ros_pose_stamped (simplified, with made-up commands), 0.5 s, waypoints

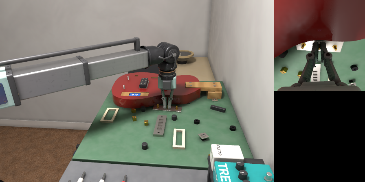R 573 -671 23, 0 0 -100, 0 -100 0, 5. Base. Camera -322 -708 526, 88 16 -44, 16 -99 -5
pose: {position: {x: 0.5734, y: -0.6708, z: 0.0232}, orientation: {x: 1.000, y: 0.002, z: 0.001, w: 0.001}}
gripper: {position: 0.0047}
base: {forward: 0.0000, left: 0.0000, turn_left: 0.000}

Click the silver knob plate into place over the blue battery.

pose: {position: {x: 0.5784, y: -0.6530, z: 0.0878}, orientation: {x: 1.000, y: 0.011, z: -0.001, w: 0.003}}
gripper: {position: 0.0003}
